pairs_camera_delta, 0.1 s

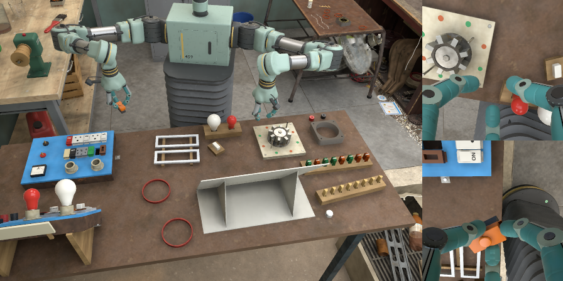R -381 -154 1374, -1 68 73, 37 -68 64, 22, tips 0 -18 146, 15 9 146, -18 10 146. L 202 -106 1327, 0 66 75, -64 57 -51, 36, tips 0 26 147, 23 -13 147, -23 -13 147. Base. Camera 1903, 1 -68 -73

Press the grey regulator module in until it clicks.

R: position x=-6 y=+7 z=-1 rotation rx=+0.0 ry=+0.9 rz=+0.9 grip=-15 thumb thumb_x=-1 thumb_y=+12 thumb_z=-5 index index_x=-9 index_y=-6 index_z=-5 middle middle_x=+12 middle_y=-11 middle_z=-7 | L: position x=-1 y=+0 z=+0 grip=-1 thumb thumb_x=+0 thumb_y=+0 thumb_z=+0 index index_x=+1 index_y=+0 index_z=+0 middle middle_x=+0 middle_y=+0 middle_z=+0 | base forward=+0 left=+0 turn_left=+0.0
